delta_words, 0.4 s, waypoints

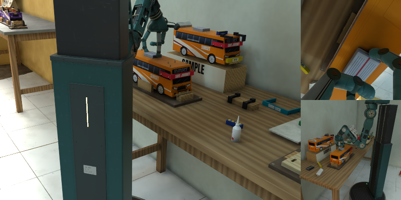R 37 313 1446, -1 100 -1, -80 -2 -61, 66, tips 0 29 107, 41 24 153, -41 24 153. Base. Camera 481, 1 36 93, 100 -3 0

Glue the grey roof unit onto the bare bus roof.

R up 2 tipaway 0 open 13t500500500i510506500m490506500 B500500500
